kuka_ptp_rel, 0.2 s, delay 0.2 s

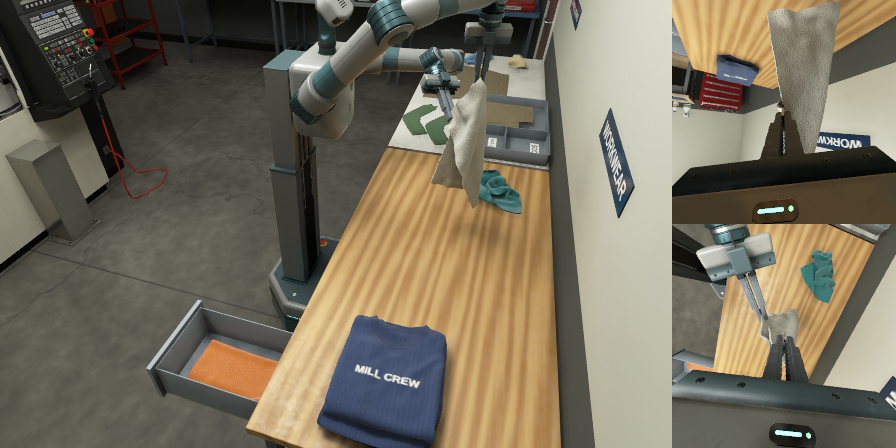R joints 140 17 -119 76 138 -93 128, 601 -100 1395, 0 0 -100, 98 18 0, 7. L joints 82 29 -67 133 54 -62 60, 533 -92 1256, 45 -77 -45, 80 57 -19, 4. Torso joints 790. Base. Camera 640 -1539 1941, -27 73 -63, 94 33 -2

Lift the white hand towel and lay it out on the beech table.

R: PTP_REL {A1 0.34, A2 0.37, A3 -0.76, A4 0.50, A5 0.24, A6 0.38, A7 3.15}
R: GRIP(4.7)
L: PTP_REL {A1 2.98, A2 0.37, A3 -0.13, A4 -1.33, A5 5.83, A6 -1.93, A7 -2.63}
L: GRIP(4.9)
